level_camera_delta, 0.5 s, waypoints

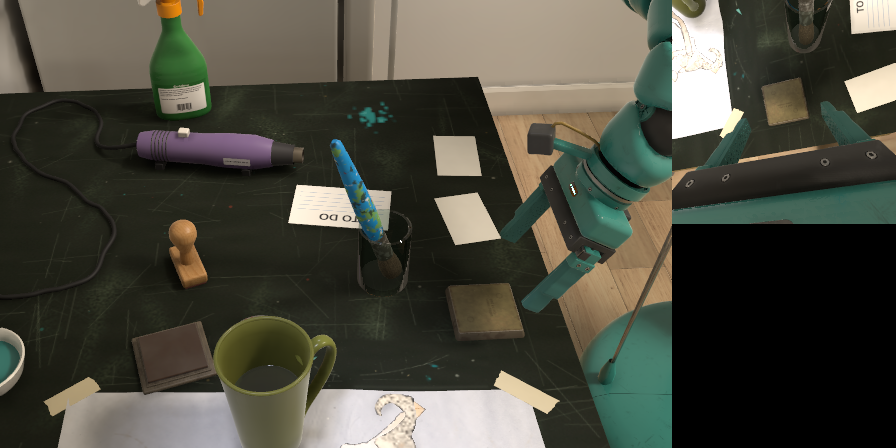R 205 631 619, -50 87 -3, -7 0 100, 94. Camera 1457, 0 68 73, 100 0 0

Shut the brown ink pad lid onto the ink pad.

R465560498500500500500
